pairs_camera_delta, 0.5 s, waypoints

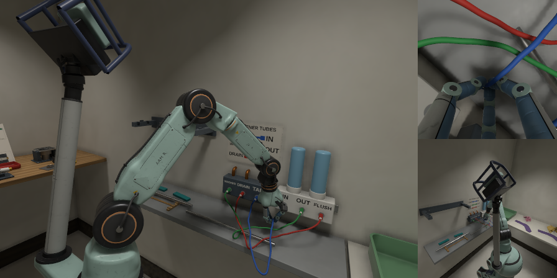R 260 328 841, 18 93 33, -96 8 27, 2, tips 0 -10 148, 7 5 146, -4 6 145. Base. Camera 542, 4 -98 -19

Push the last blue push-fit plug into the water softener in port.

position x=+18 y=-37 z=-23 rotation rx=+11.3 ry=+8.5 rz=+3.8 grip=+6 thumb thumb_x=+0 thumb_y=+18 thumb_z=-10 index index_x=-18 index_y=-12 index_z=-12 middle middle_x=+14 middle_y=-12 middle_z=-11 | base forward=+0 left=+0 turn_left=+0.0
